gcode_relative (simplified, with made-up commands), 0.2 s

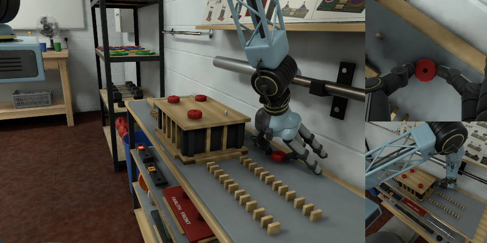R 773 -295 42, 42 20 -88, 43 -90 1, 36, tips 0 -33 175, 30 111 168, 0 27 177, -30 112 167. Camera 180 -799 389, 44 83 -33, 88 -47 1

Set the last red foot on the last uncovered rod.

G91 G1 X-17.8 Y-0.7 Z25.6 A0.0 B0.0 C0.0 S21.4
M100 (index) 0.0 -2.8 2.0
M100 (ring) 0.0 -5.1 2.8
